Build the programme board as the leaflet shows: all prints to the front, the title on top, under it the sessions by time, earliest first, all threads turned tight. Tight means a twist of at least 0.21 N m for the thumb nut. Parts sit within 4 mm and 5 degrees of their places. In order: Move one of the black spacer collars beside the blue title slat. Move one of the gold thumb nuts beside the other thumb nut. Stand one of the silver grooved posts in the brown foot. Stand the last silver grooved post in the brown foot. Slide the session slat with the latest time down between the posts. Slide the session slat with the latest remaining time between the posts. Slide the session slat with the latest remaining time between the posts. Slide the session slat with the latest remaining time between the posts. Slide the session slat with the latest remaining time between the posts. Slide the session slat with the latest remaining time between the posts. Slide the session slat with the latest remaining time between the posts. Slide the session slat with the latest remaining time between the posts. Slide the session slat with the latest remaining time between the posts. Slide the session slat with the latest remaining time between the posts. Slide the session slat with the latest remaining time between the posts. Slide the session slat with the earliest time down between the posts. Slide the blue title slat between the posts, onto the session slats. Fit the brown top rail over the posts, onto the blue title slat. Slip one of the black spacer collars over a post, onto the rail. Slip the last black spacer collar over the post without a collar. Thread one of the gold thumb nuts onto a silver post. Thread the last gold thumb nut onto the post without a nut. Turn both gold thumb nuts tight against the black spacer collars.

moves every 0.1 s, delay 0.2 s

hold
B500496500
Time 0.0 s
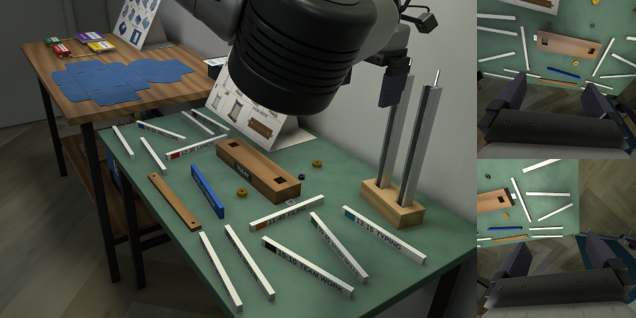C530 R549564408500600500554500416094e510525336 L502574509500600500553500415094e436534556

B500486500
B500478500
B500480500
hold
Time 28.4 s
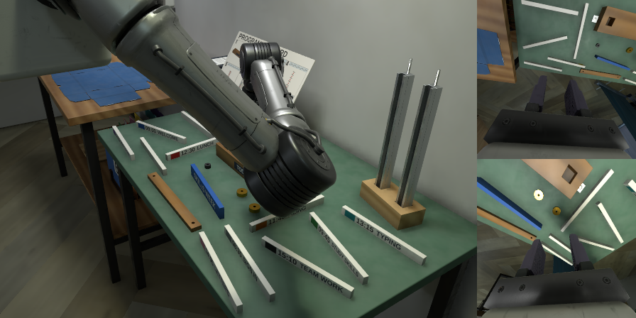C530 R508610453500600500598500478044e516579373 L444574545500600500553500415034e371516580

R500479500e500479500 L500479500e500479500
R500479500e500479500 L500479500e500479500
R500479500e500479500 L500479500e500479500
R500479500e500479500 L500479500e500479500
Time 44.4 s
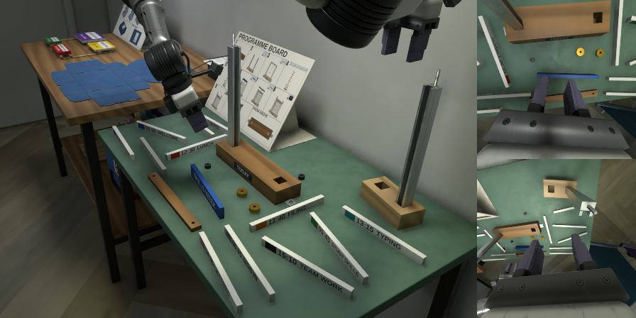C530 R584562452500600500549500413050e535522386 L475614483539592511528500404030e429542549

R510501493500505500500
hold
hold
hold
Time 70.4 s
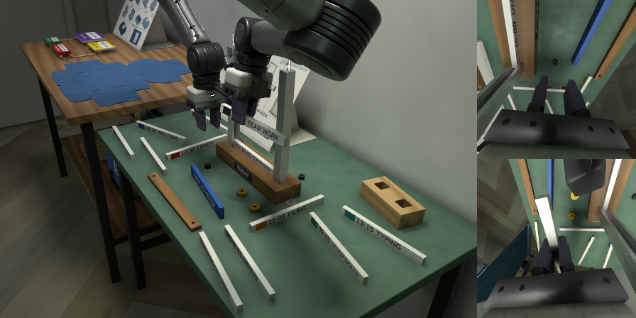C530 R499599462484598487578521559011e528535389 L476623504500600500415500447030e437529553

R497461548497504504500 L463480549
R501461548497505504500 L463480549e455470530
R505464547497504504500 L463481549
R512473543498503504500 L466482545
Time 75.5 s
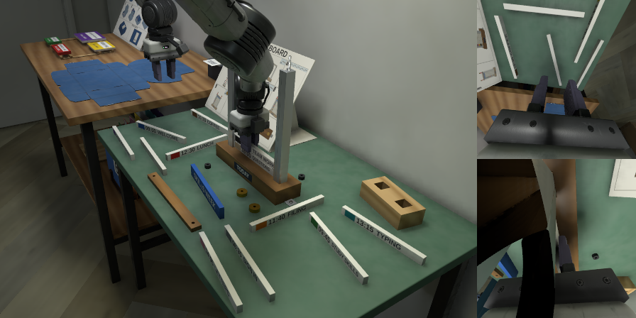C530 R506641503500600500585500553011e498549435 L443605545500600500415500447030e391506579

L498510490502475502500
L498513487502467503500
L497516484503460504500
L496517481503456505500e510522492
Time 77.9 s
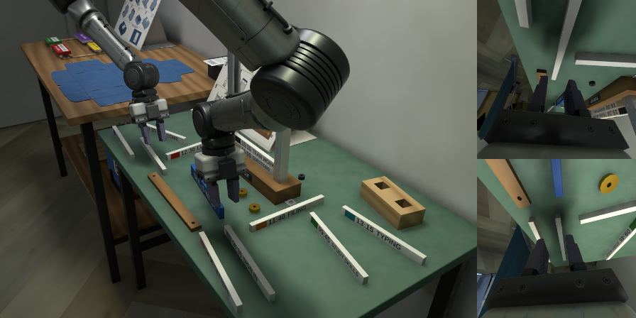C530 R491636428511597478590500544032e518548379 L441639508518593467588500548030e377547557

R502506441494503497500e497490466
R502505446494503498500e496491470
R501504460496502499500
R501503473497501499500
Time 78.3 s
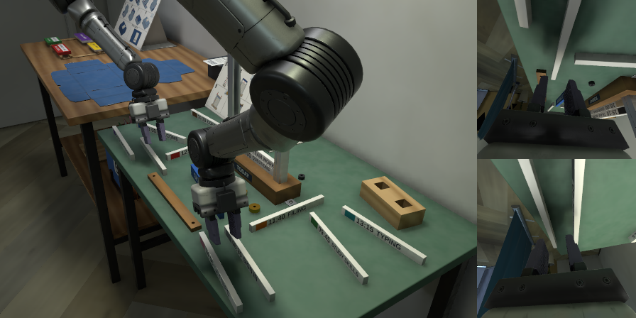C530 R492638402514594469591500541032e517544363 L440639508518593467588500548030e377547557

R501502487
L500500500
hold
hold
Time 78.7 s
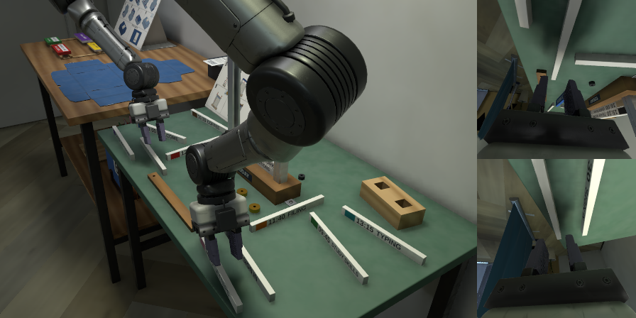C530 R493639392515593465592500539032e516542355 L440639508518593467588500548030e377547557

hold
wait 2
L496505509505500502500
L491511518511500505500
L484517530518501509500
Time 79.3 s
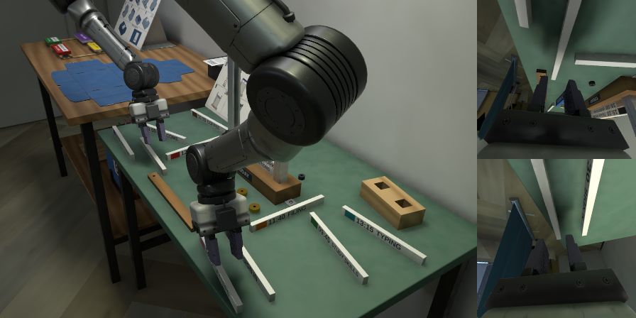C530 R493639393515593465592500539032e516542356 L440639508518593467588500548030e377547557

L480522537522501512500e505504497
L483526533519500510500e508507494
L490527521513500506500e509511491
L495524508506500503500
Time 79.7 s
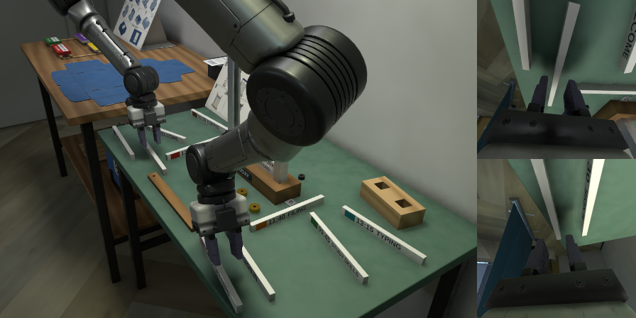C530 R493639393515593465592500539032e516542356 L433647521504600492588500547030e377548556

L498519502
L499510501
R500500500 L500503500
hold
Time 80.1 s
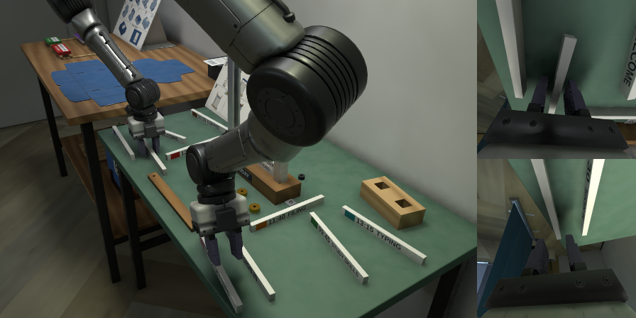C530 R493639393515593465592500539032e516542356 L431657524500600500588500547030e380552552

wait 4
L500500500500500500470
hold
hold
hold
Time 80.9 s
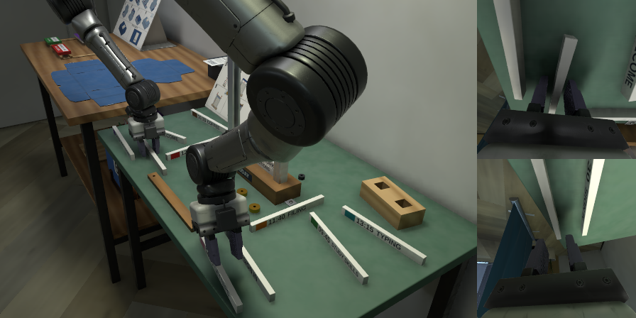C530 R493639392515593465592500539032e516542355 L431657524500600500588500547030e380553552

hold
hold
hold
hold
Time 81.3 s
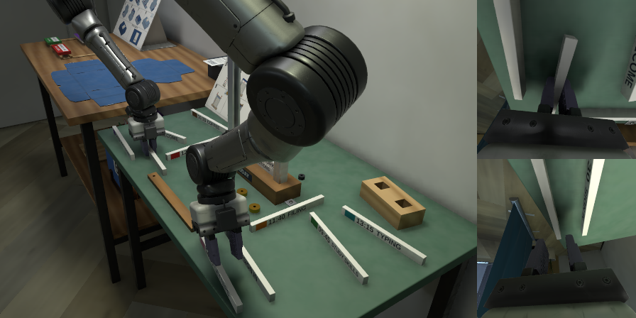C530 R493639392515593465592500539032e516542355 L431657524500600500588500547012e380553552

L500494500
L500483500
L502474496500506499500
L506471488501515498500
L511477479501524497500e510493507
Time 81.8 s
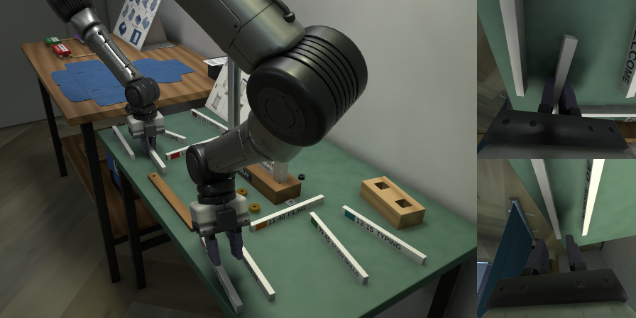C530 R493639392515593465592500539032e516542355 L431654524500600500588500547011e379551553

L515487473500532497500
L521488474500536496500
L526480478500536496500
L531470482499536496500e530488510
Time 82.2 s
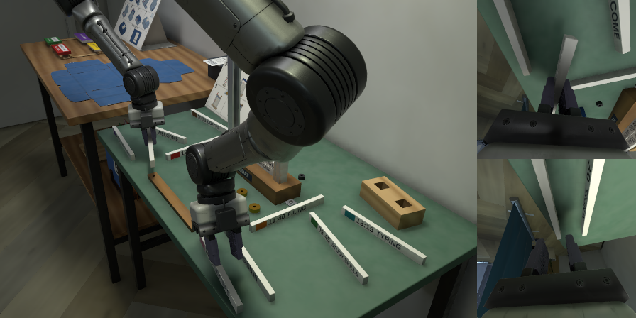C530 R493639392515593465592500539032e516542356 L435644517504600501599496516011e382548556

L534465485498536496500e535483512
L535464485498536497500
L534464485498536497500
L534464484497537497500
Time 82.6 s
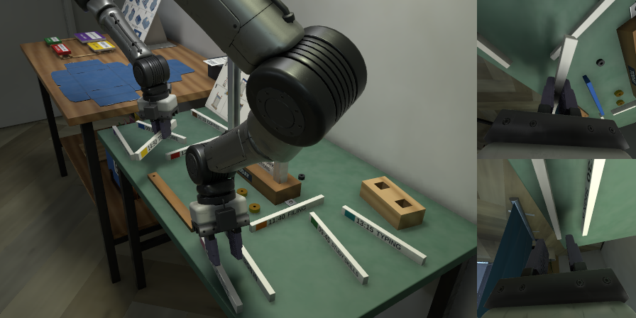C530 R493639393515593465592500539032e516542355 L448633509510599496593489464011e394544560

L534463485497537497500e540475506
L534463485496536498500
L534464485496536499500
L533464484496536499500
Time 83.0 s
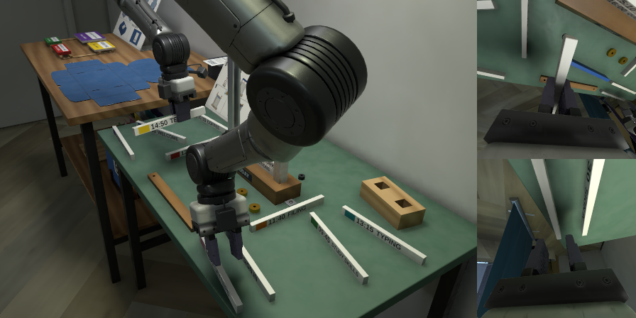C530 R493639393515593465592500539032e516542355 L462618502510599487560484422011e409536563

L533463485496536499500
L533463485496537500500
L533463485496537501500e541472488
L533464485495537501500e539474485
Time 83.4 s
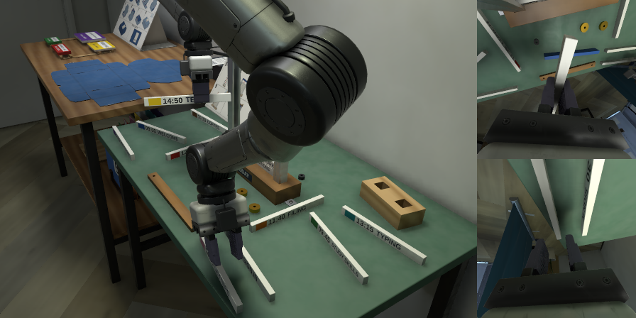C530 R493639392515593465592500539032e516542356 L476602496502598478513478403011e426524563

L532464486496536501500
L531464486496536502500
L532463486497537503500
L534467490497534503500
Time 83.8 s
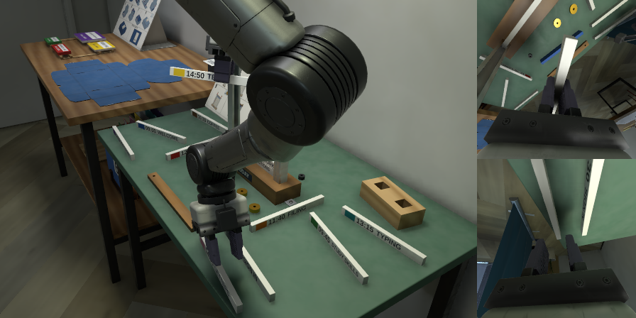C530 R493639393515593465592500539032e516542356 L492585489486596475457471415011e446512555

L537475496498529502500
L534486503498521502500
L527497507499511501500
L516503507
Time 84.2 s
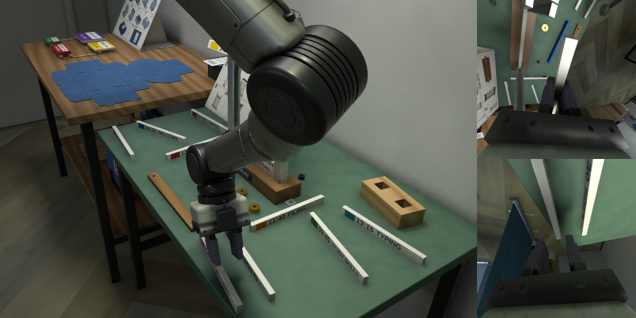C530 R493639392515593465592500539032e516542356 L505573486473594480427466441011e457507546

L506503504
hold
hold
hold
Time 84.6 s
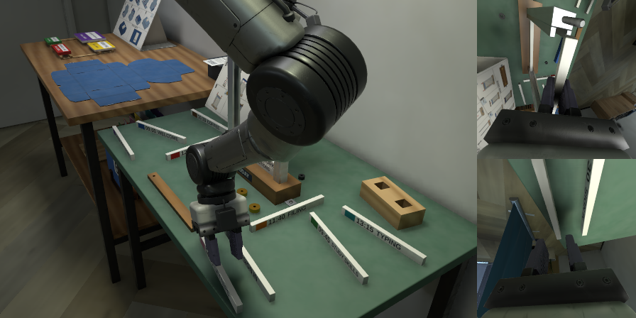C530 R493639393515593465592500539032e516542356 L513573489470594482422465449011e461507540

R496505509505500502500 L502502500501500499500
R492510519511500504500 L505504500
R486517532518500507500 L506505500e505498494
R483522539523500510500 L506505499500501499500e505499494
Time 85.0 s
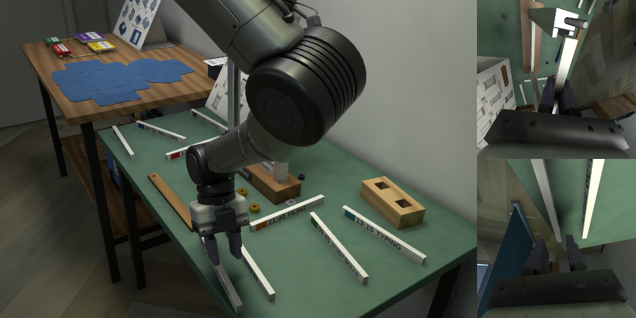C530 R492641395513594470592500539032e516542356 L513573489471594483421466448011e461507540

R486525533520500508500 L504503500501501497500
R491526521513500505500 L502503501503501494500
R495524510 L500503501507501488500
R499519503502500501500 L498504501510501483500
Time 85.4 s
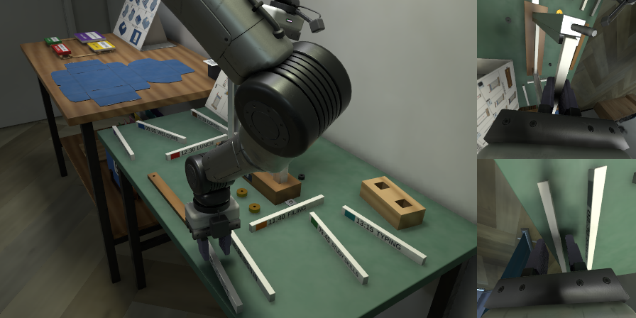C530 R486650408502600496592500539032e513547357 L515575489473595484420469449011e462507538

R501510500 L497505500510501482500
R500503499 L498506500508500485500
L499504499505500492500
L500501500502500497500
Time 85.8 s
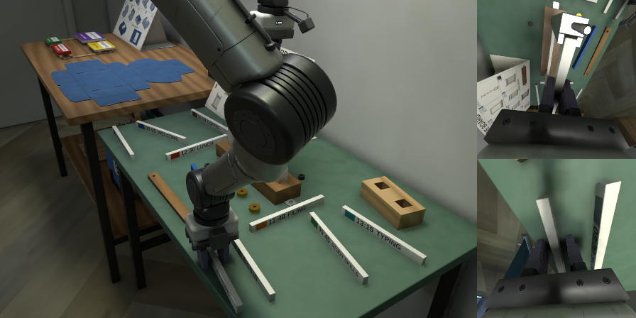C530 R485657410500600499592500539032e510551360 L514577489496600497415495448011e460504542

hold
hold
R500500500500500500468 L499510500
L500522500
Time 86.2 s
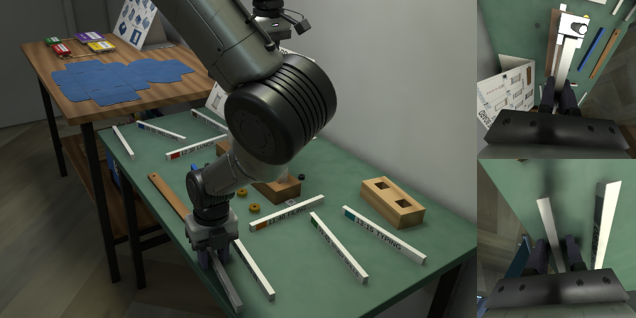C530 R485657410500600499592500539032e510551360 L514578489501600500415501447011e460503543

L499536499e501520491
L500545499e500524488
L500550500499500500500e499529486
L500550500e498530485
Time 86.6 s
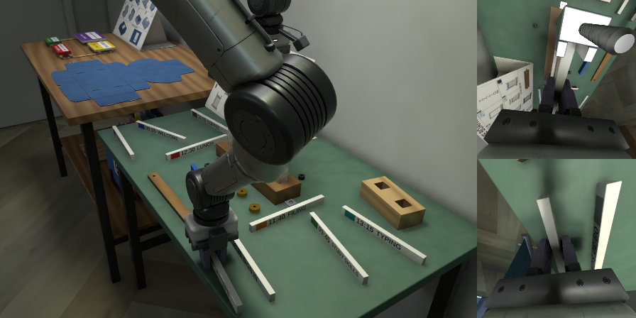C530 R485657410500600499592500539018e510551360 L514589489500600500415500447011e460508541

L499550500e497532483
L499550500e497531480
L500551500e497531477
L500549500e496531475
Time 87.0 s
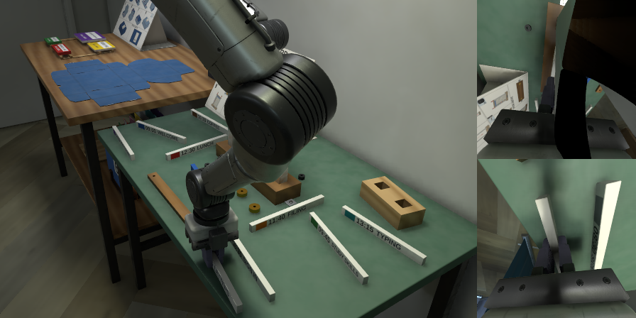C530 R485657410500600499592500539011e510551360 L514610489500600499415500447011e459521534

L499544500e495528475
L500537500e496524475
L500526500e497517481
L500516499e498510488
